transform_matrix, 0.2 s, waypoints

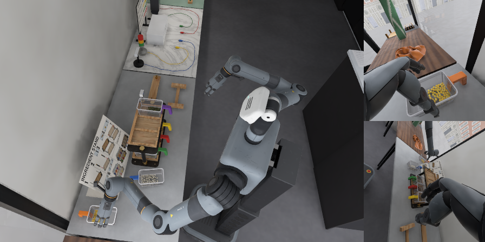R 330 -399 380, 29 -11 -95, 33 94 0, 44, tips 16 16 124, 26 77 125, 6 77 124, -13 41 66. L 593 439 111, 32 13 -94, 35 -93 -1, 96, tips 17 13 122, 29 -105 124, 6 -107 124, -18 -106 121. Base. Camera 142 534 1462, 20 -51 -84, -90 -43 5
right matrix: -0.896 0.333 0.292 0.330 0.316 0.943 -0.106 -0.399 -0.311 -0.003 -0.950 0.380; gripper: 0.044; thumb: 0.016 0.016 0.124; index: 0.026 0.077 0.125; middle: 0.006 0.077 0.124; ring: -0.013 0.041 0.066
left matrix: 0.879 0.355 0.318 0.593 0.331 -0.935 0.128 0.439 0.343 -0.008 -0.939 0.111; gripper: 0.096; thumb: 0.017 0.013 0.122; index: 0.029 -0.105 0.124; middle: 0.006 -0.107 0.124; ring: -0.018 -0.106 0.121
base: 0.000 0.000 0.000

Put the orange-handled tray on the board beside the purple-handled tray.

right matrix: -0.896 0.333 0.293 0.330 0.316 0.943 -0.106 -0.399 -0.311 -0.003 -0.950 0.380; gripper: 0.043; thumb: 0.017 0.016 0.124; ring: -0.013 0.040 0.066
left matrix: 0.879 0.353 0.319 0.594 0.329 -0.936 0.129 0.438 0.344 -0.008 -0.939 0.113; ring: -0.018 -0.107 0.121
base: 0.000 0.000 0.001
